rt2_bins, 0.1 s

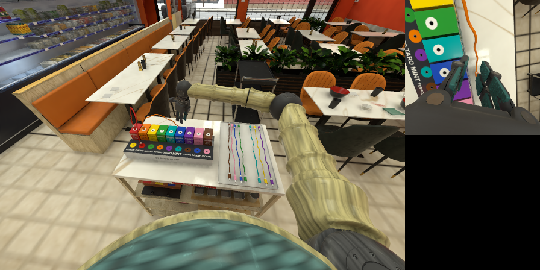R 868 -22 1097, 18 16 -97, 72 -69 3, 27. Base. Head -11 46. Camera 129 -17 1688, 68 -13 -72, -19 -98 0

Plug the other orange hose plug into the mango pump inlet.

0 134 112 121 121 136 147 193 128 128 128 128 128
